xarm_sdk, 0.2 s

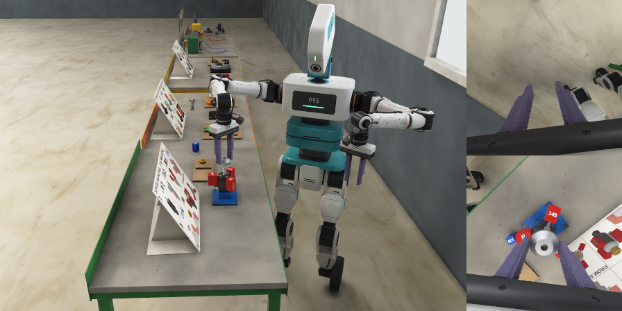R 554 -291 194, -1 0 -100, 91 -42 -1, 55. L 459 240 148, 0 0 -100, -34 -94 0, 43. Base. Camera 2086 325 989, -85 -32 -43, -35 94 0
right.set_servo_cartesian([554.0, -290.6, 194.4, -179.6, -0.1, 65.2])
right.set_gripper_position(367)
left.set_servo_cartesian([459.3, 240.4, 148.2, 179.9, -0.2, -20.1])
left.set_gripper_position(284)
base.move(0.0, 0.0, 0.0)

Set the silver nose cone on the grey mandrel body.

right.set_servo_cartesian([555.1, -290.2, 184.9, -179.6, 0.1, 65.5])
right.set_gripper_position(301)
left.set_servo_cartesian([459.0, 240.5, 148.4, 179.9, -0.2, -20.1])
base.move(0.1, 0.0, 0.0)
